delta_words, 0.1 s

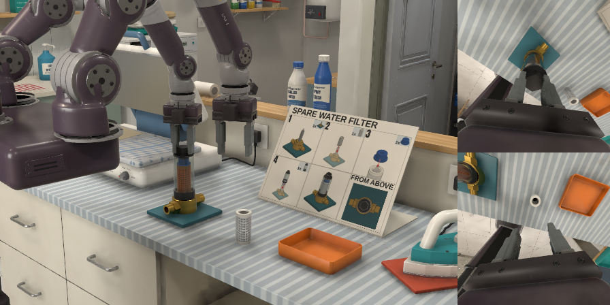R 15 393 1414, 1 100 0, 95 -1 -30, 56. L -122 449 1621, 0 100 0, 97 0 -24, 32. Base. Camera 641, 0 27 96, 100 0 0

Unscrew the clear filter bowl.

R right 0 L left 1 down 1 ccw 2 close 32 B500500500
